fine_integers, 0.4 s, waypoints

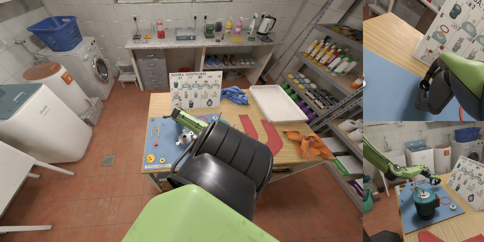R 448 -548 46, 3 -6 -100, 50 -86 7, 10, tips 17 29 107, 18 64 108, 6 43 63, -10 42 56. Base. Head -57 53. Camera 91 -63 803, 33 -51 -80, -84 -55 0
44763,-54782,4631,29699,7939,235,966,1738,2893,10657,1776,6372,10794,618,4344,6334,-1030,4226,5618,0,0,0,-9920,9200

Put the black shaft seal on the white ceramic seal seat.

45897,-53539,6226,27417,11443,1068,0,1749,3355,10459,1888,5697,10509,617,4547,6260,-1030,4316,5530,0,0,1,-9912,9201
